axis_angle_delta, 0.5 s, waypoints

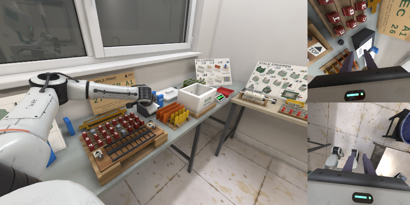R 318 -171 182, 0 0 -100, 1 -100 0, 32. L 599 526 110, 59 46 -66, 9 78 62, 40. Base. Head 43 28. Camera 136 62 495, 64 60 -48, 69 -73 0

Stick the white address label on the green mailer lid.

right position: 0.0 0.0 0.0; rotation: 0.09 0.04 1.00 0.5
left position: 3.5 2.4 -2.7; rotation: 0.94 -0.19 0.30 1.9; gripper: 4.1
base: 0.0 0.0 0.0
head: -0.1 0.1
